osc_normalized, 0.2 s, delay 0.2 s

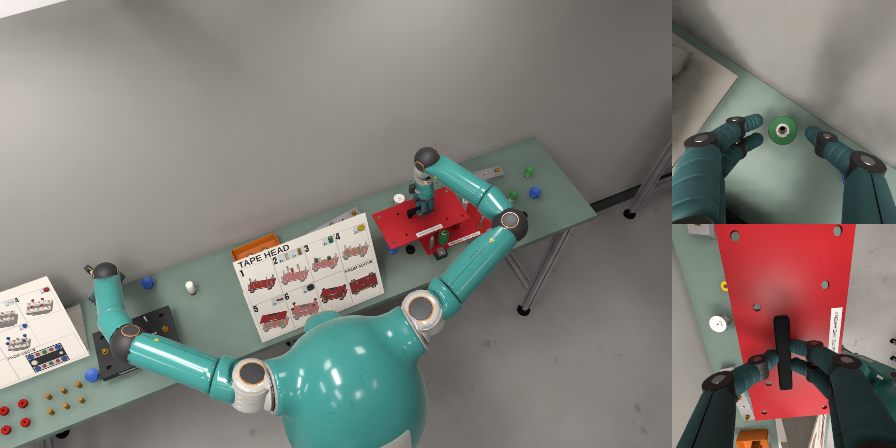R 416 -432 1061, 0 0 -100, -100 0 0, 9, tips 0 -13 144, 12 12 146, -12 13 146. L 611 569 921, 35 22 -91, 51 -86 -1, 46, tips 0 32 146, 12 -31 147, -12 -31 146. Base. Camera -518 184 2639, 52 -18 -83, -39 -92 -4

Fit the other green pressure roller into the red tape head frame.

[0.000, 0.000, 0.000, 0.000, 0.000, 0.000, 1.00, 0.000, 0.000, 0.000, 0.000, 0.000, 0.000, 0.000, 0.000, 0.000, 0.001, -0.003, -0.009, 0.000, 0.000, 0.000, 0.50, 0.000, -0.019, 0.000, 0.000, 0.019, 0.000, 0.000, 0.019, 0.000, 0.000, 0.000, 0.000]
